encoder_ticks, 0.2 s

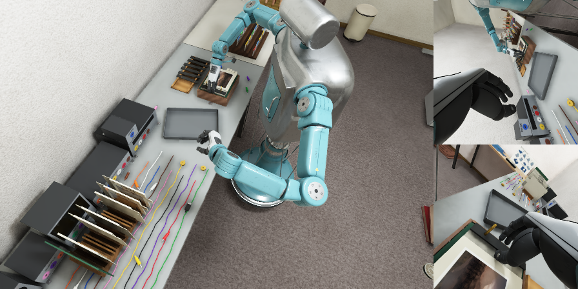R joints 60 71 -83 118 81 -36 -22, 380 -229 86, -1 2 -100, 46 89 2, 24, tips 15 28 124, 24 66 126, 6 67 125. L joints 29 70 -11 107 123 -64 -99, 467 294 302, 61 -32 -73, 25 95 -21, 15, tips 15 -32 124, 24 -62 125, 6 -62 125. Torso joints 328. Base. Camera 480 830 1110, -8 -55 -83, -100 6 5
2730,2860,1105,3395,2970,1643,1803,24,15,28,124,24,66,126,6,67,125,2375,2850,1920,3265,3444,1324,918,15,15,-32,124,24,-62,125,6,-62,125,328,0,0,2048

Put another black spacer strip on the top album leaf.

2729,2860,1104,3394,2972,1644,1801,28,15,24,124,24,67,126,6,67,125,2376,2849,1920,3265,3444,1324,919,15,15,-32,124,24,-62,125,6,-61,125,328,0,0,2048
